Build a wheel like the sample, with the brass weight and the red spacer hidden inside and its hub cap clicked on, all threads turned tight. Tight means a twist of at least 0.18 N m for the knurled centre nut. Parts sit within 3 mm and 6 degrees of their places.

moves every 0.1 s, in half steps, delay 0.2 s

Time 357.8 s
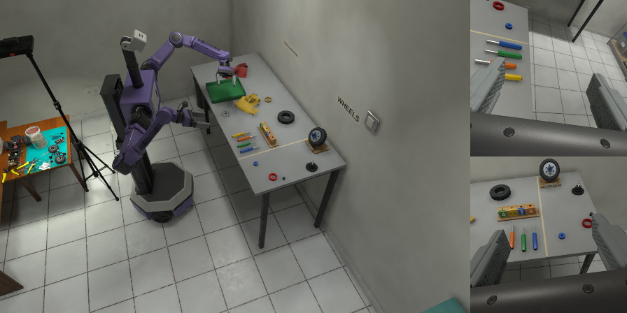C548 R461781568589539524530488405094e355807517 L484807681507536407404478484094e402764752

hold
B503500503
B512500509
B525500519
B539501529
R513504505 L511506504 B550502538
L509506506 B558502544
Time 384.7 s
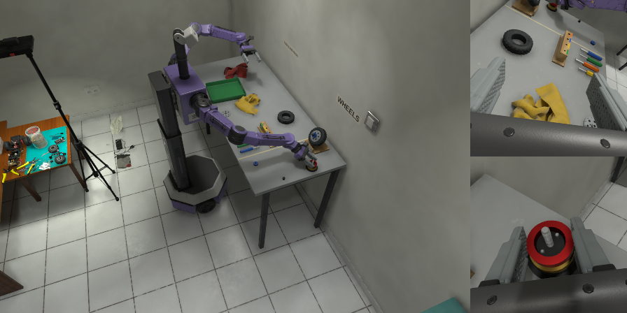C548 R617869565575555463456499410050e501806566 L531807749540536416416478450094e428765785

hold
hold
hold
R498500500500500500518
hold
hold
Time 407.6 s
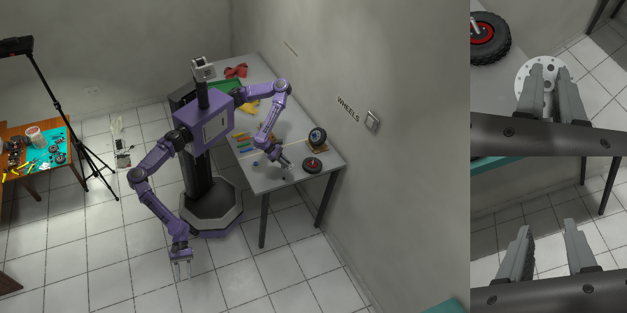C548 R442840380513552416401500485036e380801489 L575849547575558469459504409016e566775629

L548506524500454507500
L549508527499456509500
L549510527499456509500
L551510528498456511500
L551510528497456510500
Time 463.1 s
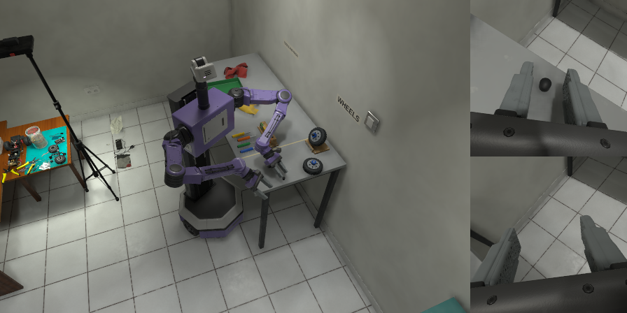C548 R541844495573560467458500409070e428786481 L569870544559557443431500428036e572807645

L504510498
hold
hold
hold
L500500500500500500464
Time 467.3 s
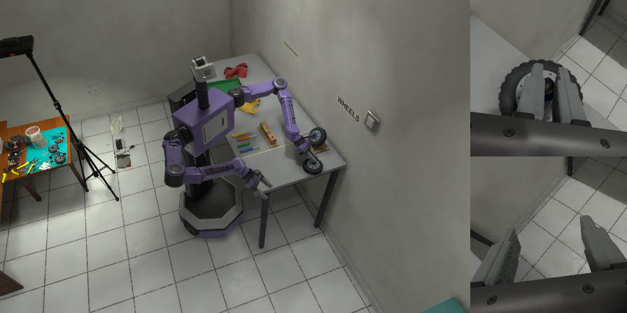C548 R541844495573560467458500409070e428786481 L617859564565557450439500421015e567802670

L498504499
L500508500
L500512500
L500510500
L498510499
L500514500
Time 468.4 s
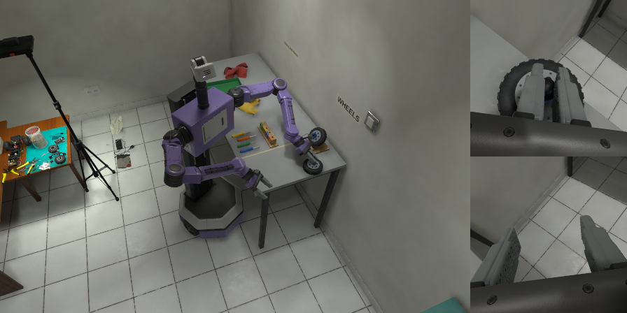C548 R541844496573560467459500409070e428786481 L617860563566555449439500421015e567803669

L501512498
L501506498
L501502498
L501496498
hold
hold
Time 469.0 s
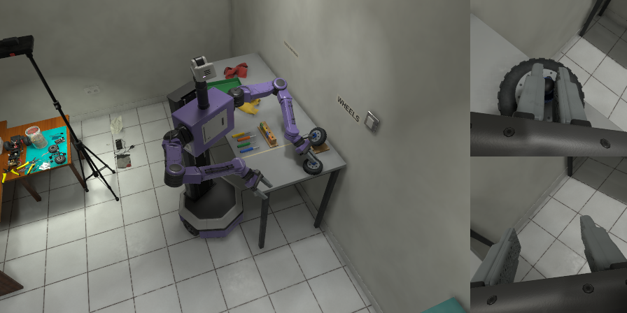C548 R541844495573560467459500409070e428786481 L617860564566556450439500421015e567803669

hold
hold
L497496501500500500540
L497496501500500500540
L499496502500500500540
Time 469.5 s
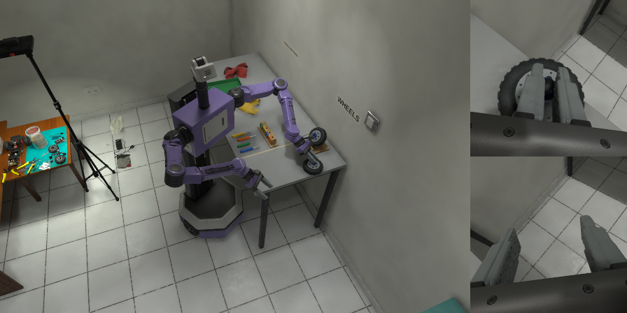C548 R541844495573560467458500409070e428786481 L617860563565557450439500421015e567803669

L500500500500500500519
hold
hold
L498498503
L488482509
L477464519
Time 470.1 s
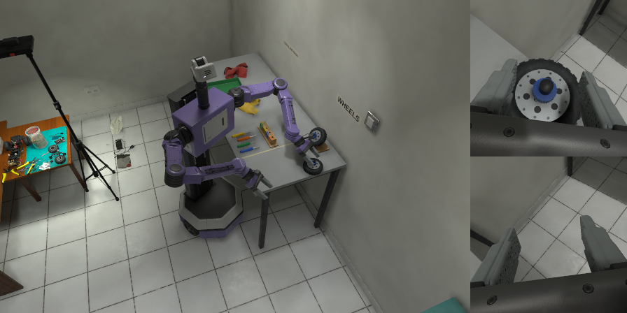C548 R541844495573560467458500409070e428786481 L617860563565557450439500421069e567802669

L461442530
L448430541
L440430546
L441438544
L453452535
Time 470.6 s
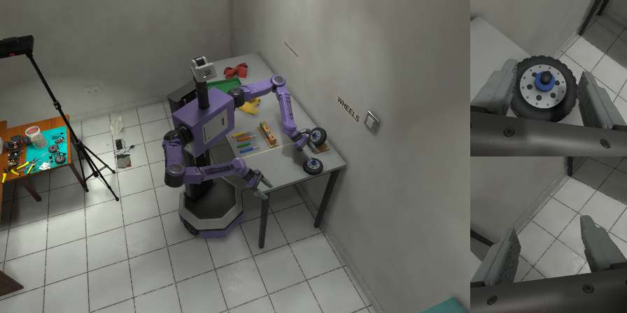C548 R541844495573560467459500409070e428786481 L611851568565557450439500421069e564801676

L467466524
L483482513
hold
hold
L500500500
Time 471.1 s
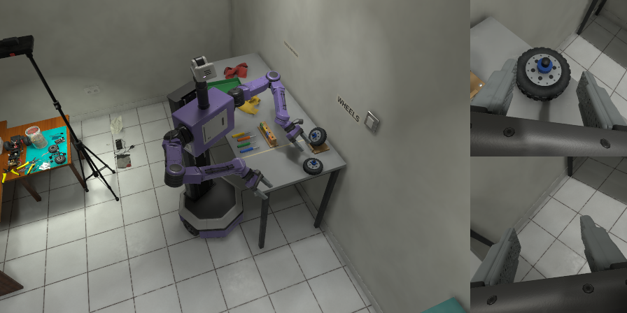C548 R541844495573560467459500409070e428786481 L602841575565557450439500421069e558801686

hold
hold
hold
hold
hold
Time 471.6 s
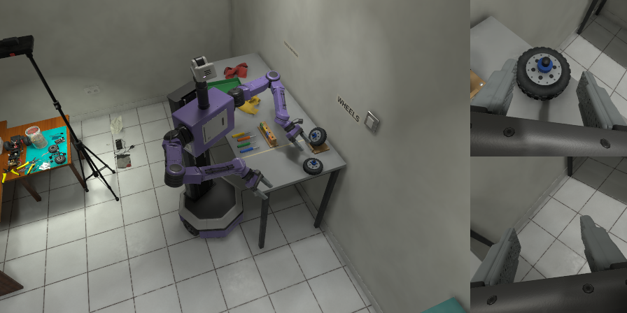C548 R541844495573560467458500409070e428786481 L602841575565557450439500421069e558801686

hold
hold
hold
hold
hold
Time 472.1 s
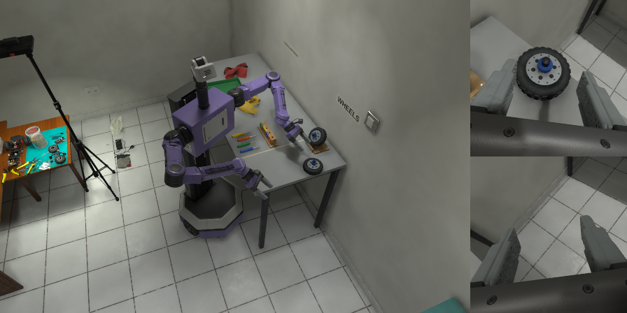C548 R541844495573560467458500409070e428786481 L602841575565557450439500421069e558801686

done
